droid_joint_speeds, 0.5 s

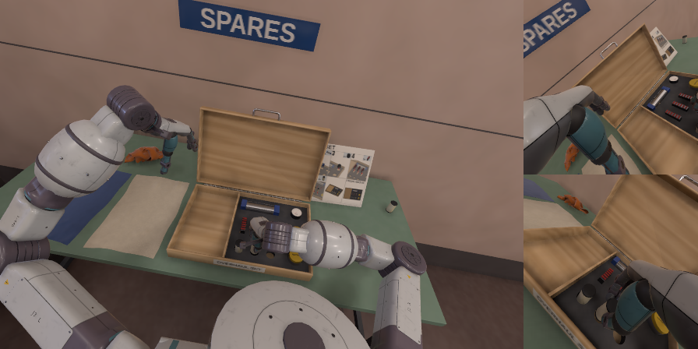R joints 117 28 -76 130 52 -97 79, 594 75 92, 1 1 -100, 96 27 1, 24, tips 22 33 153, 30 78 154, 6 77 155. L joints 134 69 -57 105 92 -92 18, 680 377 382, 1 0 -100, -94 33 -1, 119, tips 21 14 152, 30 -130 154, 6 -130 154. Torso joints 276. Base. Camera 62 102 928, 74 0 -67, 11 -98 13

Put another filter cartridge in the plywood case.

[0.01, -0.02, -0.02, -0.02, 0.01, -0.04, -0.02, 0.93, 0.000, 0.000, 0.000, 0.000, 0.000, 0.000, 0.000, 0.000, 0.000, 0.00, 0.00, 0.00, 0.00, 0.00, 0.00, 0.00, 0.00, 0.000, 0.000, 0.000, 0.000, 0.000, 0.000, 0.000, 0.000, 0.000, 0.000, 0.000, 0.000, 0.000]
